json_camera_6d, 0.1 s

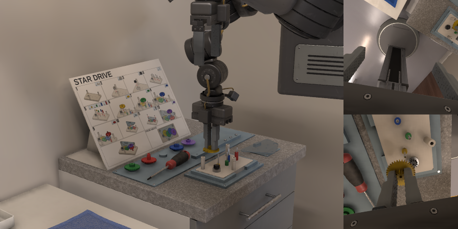R 114 87 1469, 0 96 29, 78 17 -60, 13. L 81 -133 1140, 0 96 29, 37 -27 89, 110. Camera 593, 0 -96 -29
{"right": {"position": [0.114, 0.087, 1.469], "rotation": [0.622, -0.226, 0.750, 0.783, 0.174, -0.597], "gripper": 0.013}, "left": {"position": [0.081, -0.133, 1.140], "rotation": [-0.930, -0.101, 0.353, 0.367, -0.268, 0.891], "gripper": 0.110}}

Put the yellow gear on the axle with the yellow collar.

{"right": {"position": [0.120, 0.088, 1.472], "rotation": [0.621, -0.226, 0.750, 0.784, 0.175, -0.596], "gripper": 0.000}, "left": {"position": [0.081, -0.133, 1.140], "rotation": [-0.930, -0.101, 0.352, 0.366, -0.268, 0.891], "gripper": 0.110}}
